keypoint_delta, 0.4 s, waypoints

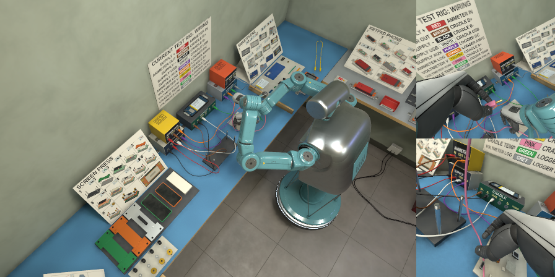R 173 1435 972, -17 94 -31, -87 1 50, 11, tips 15 29 124, 15 65 125, 6 44 74. L 172 1176 948, 24 94 24, 71 0 -70, 0, tips 8 -35 124, 17 -54 126, 6 -46 63. Base. Camera 1474, -1 85 53, 100 1 0

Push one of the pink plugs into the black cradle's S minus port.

R495509494496500503504500499t500500500i500500500m500500500 L500500500503500497497500503t504490497i501510497m500500500 B500500500
